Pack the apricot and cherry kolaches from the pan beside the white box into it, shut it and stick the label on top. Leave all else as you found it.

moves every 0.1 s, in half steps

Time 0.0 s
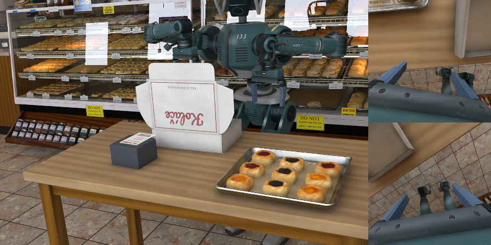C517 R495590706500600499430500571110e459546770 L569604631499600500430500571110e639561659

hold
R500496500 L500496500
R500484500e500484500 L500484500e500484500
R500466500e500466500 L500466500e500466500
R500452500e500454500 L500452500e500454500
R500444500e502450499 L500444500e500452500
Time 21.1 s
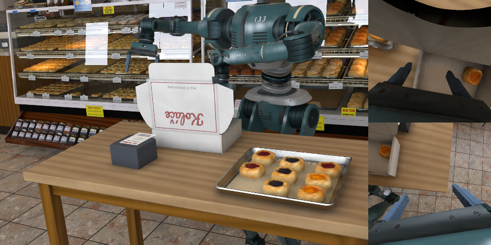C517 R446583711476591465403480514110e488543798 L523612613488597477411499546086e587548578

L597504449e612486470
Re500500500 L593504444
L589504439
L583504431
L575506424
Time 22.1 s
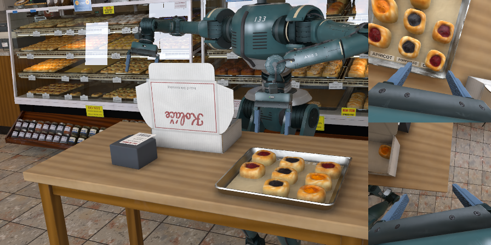C517 R446583711476590465403480514110e488543798 L563615574488597478411499546086e642545579

L543508401
L543508401
L543508401497500499500
L544508400
L543508401e504496500
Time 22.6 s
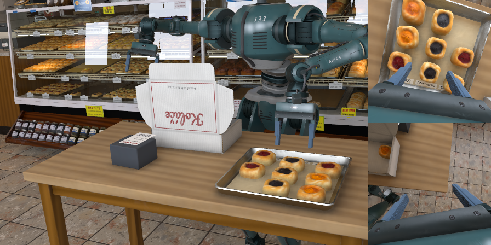C517 R446583711476590465403480514110e488543798 L574617548488597477411500546086e650545583

L543508401e497494497
L541506406
L536506420
L527504439
L515502466
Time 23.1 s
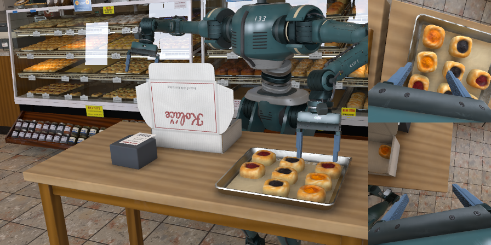C517 R446583711476590465403480514110e488543798 L583619526488597477411500546086e648545582

L506500489
L499500498
hold
L500502500500498500495
L499508498500490500500
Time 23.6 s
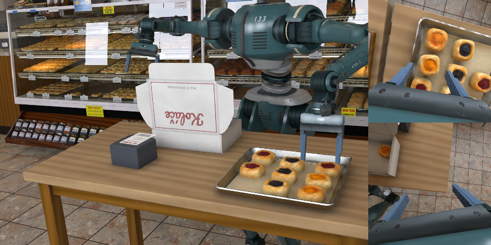C517 R446583711476591465403480514110e488543798 L584619524488597477410500544081e647545582

L498518496500480500500
L497526495500472500500
L497534493500468500500
L497544493500470500500
L497554495500474500500
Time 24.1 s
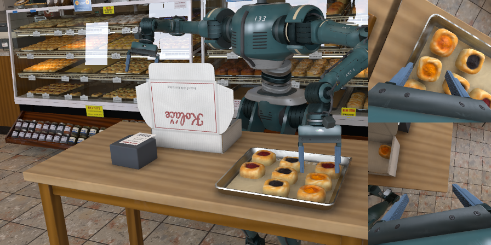C517 R446583711476590465403480514110e488543798 L583628522494597475402500521081e642547579

L499554498
L500546500
L500526500
hold
hold
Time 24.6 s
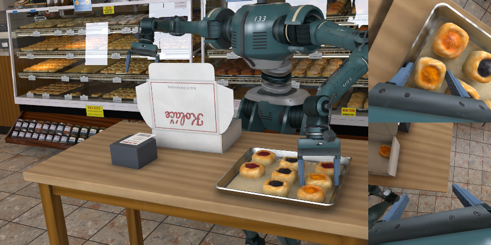C517 R446583711476590465403480514110e488543798 L583636522496597475401500517081e639550578

L500500500500498500476
hold
L500500500500500500500
L500500500
hold
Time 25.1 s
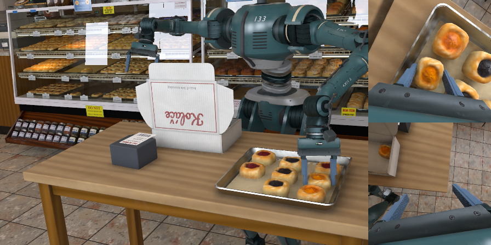C517 R446583711476590465403480514110e488543798 L583636522496597474401500516061e639550578

hold
hold
hold
L500474500e507486501
L499444503e515476504
L494418516
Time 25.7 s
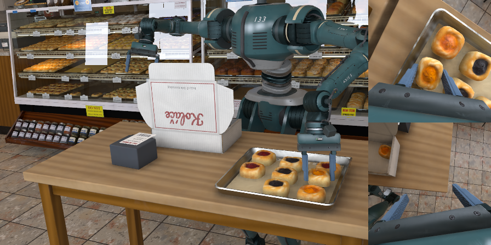C517 R446583710476591465403480514110e488543798 L583630522496597475401500516059e640548579

L489416534500502500500
L477436561500506500500
L470462587500508500500
L465482602500510500500
L467492601500510500500
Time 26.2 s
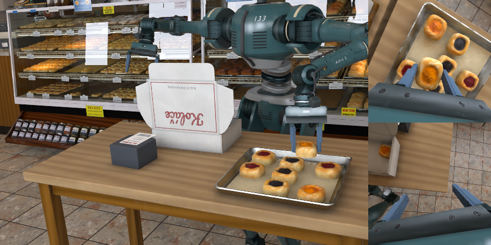C517 R446583711476591465403480514110e488542798 L577616540494596474402500522059e648544582

L465496602502510499500
L465496602502508499500
L464494603500508500500
L464494604500510500500e479496488
L464494604503510501500e471494485
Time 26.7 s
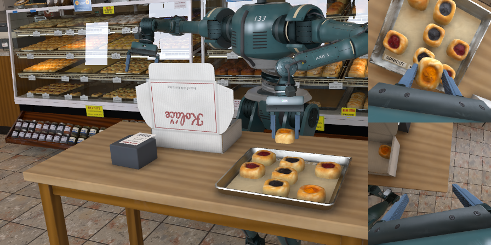C517 R446583711476591465403480514110e488542798 L568615567493596474404500530059e646545581

L464494604503510501500
L464496603502510499500
L457496599500508500500
L449496594500508500500
L438498590502508499500e392500475
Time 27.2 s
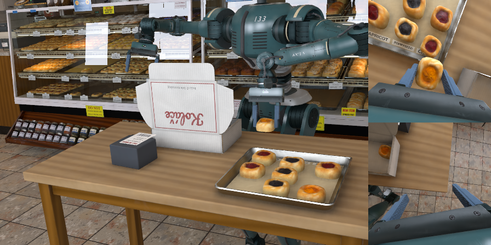C517 R446582711476590465403479514110e488543798 L558613593490596475407500537059e630546575

L427500580503506501500
L419500568500506500500
L410500559
L406502550500504500500
L402504545e391506522
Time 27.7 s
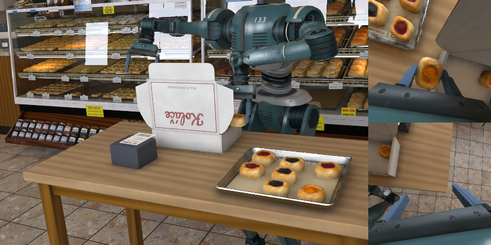C517 R446582711476590465403479514110e488543797 L536614610490596476409501542059e597547575

L403504543501504502500e396504532
L399504544e402504536
L401504543501504502500e409508542
L401504543e411510550
L406502544500504500500e419510553
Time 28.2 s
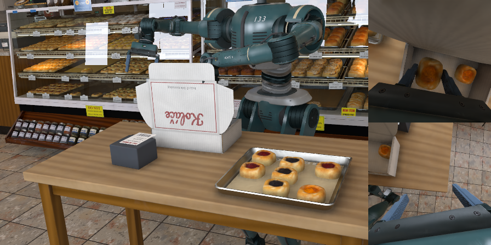C517 R446583711476591465403480514110e488543798 L510615622489597477410500544059e571549585

L420502537e434506548
L439502526
L466500513
hold
hold
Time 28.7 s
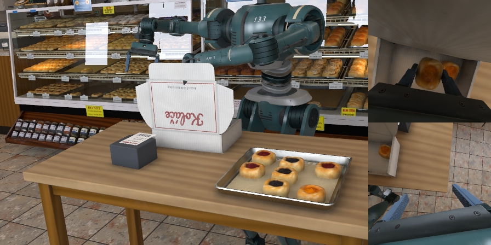C517 R446583711476591465403480514110e488543798 L497615628489597477411501545059e560550594

hold
L500528496
L499554494
L500576496
L499578498
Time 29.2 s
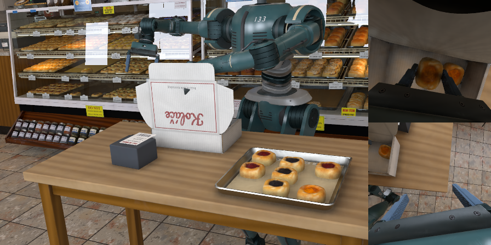C517 R446583711476591465403480514110e488543798 L497624627489597477411500545059e560555594

L503570501e500532509
L500550500
L500526500
L500510500500500500514
hold
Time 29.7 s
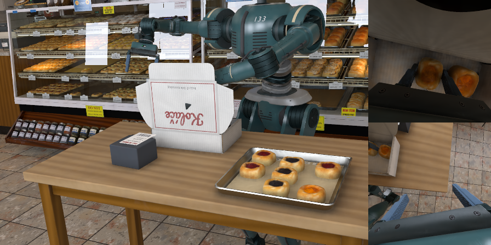C517 R446583711476591465403480514110e488543798 L497636627489597477411500545062e560561596

hold
hold
hold
hold
L500472500
L500442500
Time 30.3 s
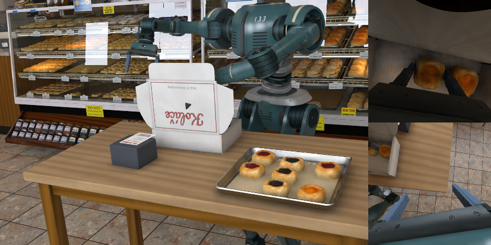C517 R446583711476591465403480514110e488543798 L497634627489597477411500545073e560560596

L500416500
L505404496500500500513e509444481
L526412486
L554432475
L579466466
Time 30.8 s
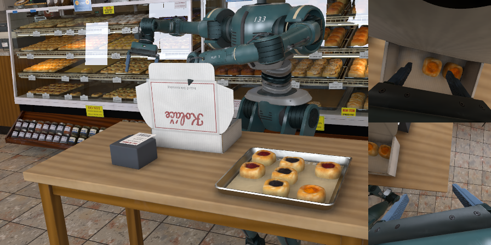C517 R446583711476590465403480514110e488543798 L502613625488597477411500545086e565549589

L591490458
L598504455e591494449
L601504456e594492456
L599504457e602492459
L597504457e603496470
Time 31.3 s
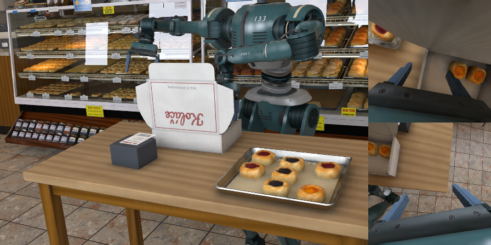C517 R446583711476590465403480514110e488543798 L527612613488596477411500545086e589546577

L597504453e611496478
L594502450500498500500e617494486
L590506441e624496496
L580504430e624496507
L567504416e615492515
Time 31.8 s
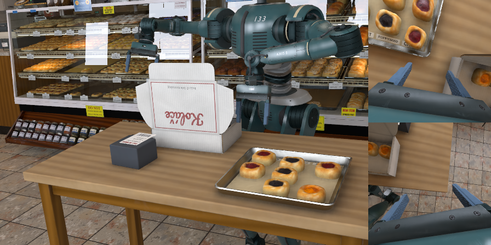C517 R446583711476590465403480514110e488543798 L551613599488596477410499544086e621545574

L553506410499498498500
L538506401
L527508397
L521508393
L517508393500498500500
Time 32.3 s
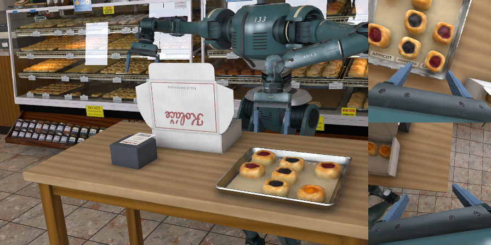C517 R446582711476590465403479514110e488543798 L561615573488597477410500544086e640545579

L515506394
L517506393
L519506392499498498500e499494498
L518508395e487496495
L515506394e481496491
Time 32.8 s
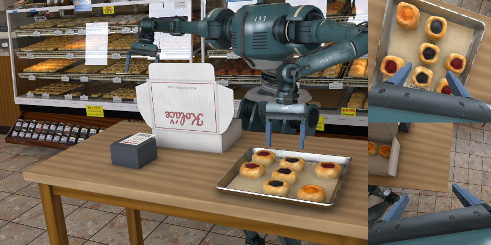C517 R446582711476590465403480514110e488543798 L566616545489597477409500542086e641544579

L516508396498498501500
L517506393498498501500
L518508395
L516506396
L517506398499498498500
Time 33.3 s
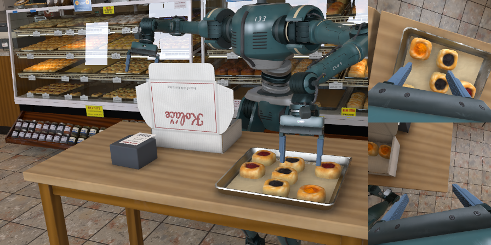C517 R446583711476591465403480514110e488543798 L570618517489597477409499541086e632546576

L514504412
L511504433
L506502464
L503502488
hold
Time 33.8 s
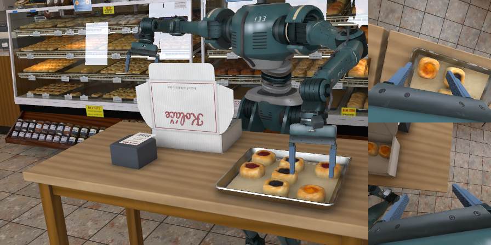C517 R446583711476590465403480514110e488543798 L572619503490597477409500541086e622549574

hold
L499520503500502500500
L500542504500506500500
L500562504500506500500
L500568504500506500500e483524501
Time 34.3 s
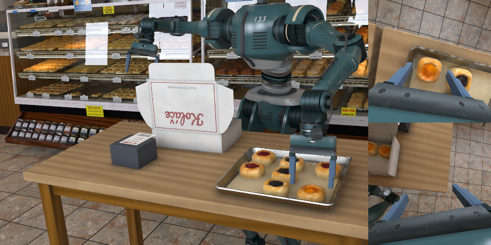C517 R446583711476590465403480514110e488543798 L572628504489597477410500544086e621552574

L499558503
L500540500
L501522502
hold
L500500500
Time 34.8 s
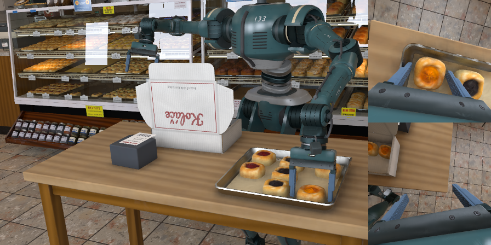C517 R446583711476591465403480514110e488543798 L572636504489597477411500545086e618556574

L500498500500500500472
L500500500
hold
hold
hold
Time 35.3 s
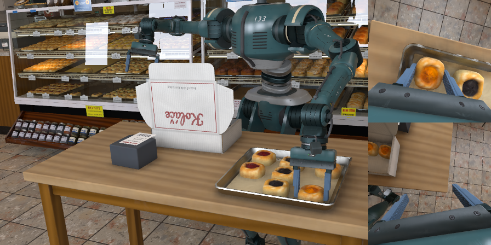C517 R446583711476591465403480514110e488543798 L572636504489597477411500545062e618556574

hold
hold
hold
L500472500
L499442503
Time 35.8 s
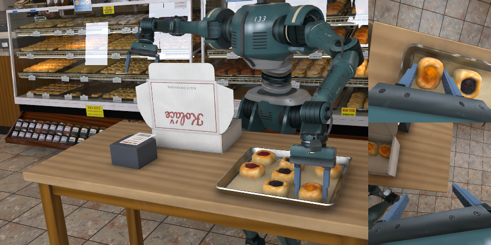C517 R446583710476591465403480514110e488543798 L572632504489597477411500545059e619555574

L495416518
L492412539
L488436569
L485466593
L483486607501500502500e555482514
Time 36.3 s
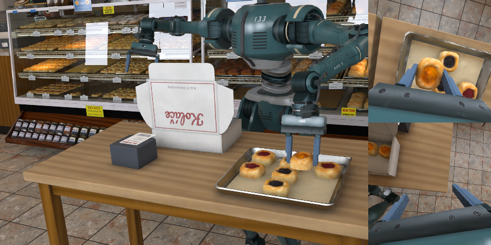C517 R446583711476591465403480514110e488543798 L570616520489597477411500545059e633546576

L482492610e546488514
L481496612e536492512
L482498610e527496510
L480496610
L480496610
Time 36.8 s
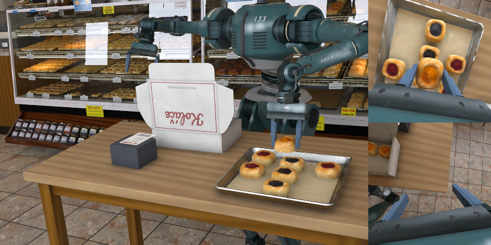C517 R446582711476590465403480514110e488543798 L565615549488596477410500545059e642544579

L481496612
L482494610
L481494612
L480496610
L478496609e458498484
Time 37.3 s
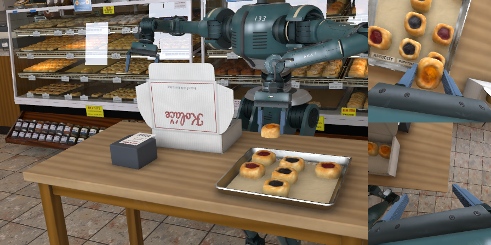C517 R446583711476591465403480514110e488543798 L560614578488597477411500545059e640545578

L473496609e441496481
L461496602
L448498597
L430500583
L417502573501502502500e370508496
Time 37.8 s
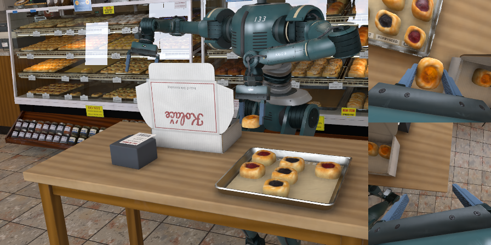C517 R446582711476591465403479514110e488543798 L547613603489597476411500545059e617546573

L409504560e375504505
L402504550e378508517
L398506542e387508523
L398504542
L415504535
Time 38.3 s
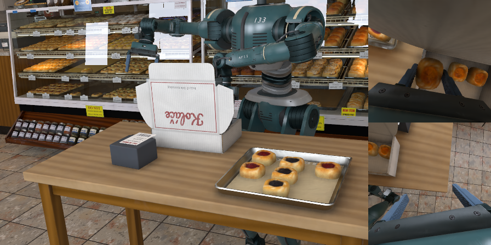C517 R446583711476590465403479514110e488544797 L521615615488597477411500545059e585548578

L436502527
L465502514
hold
hold
hold
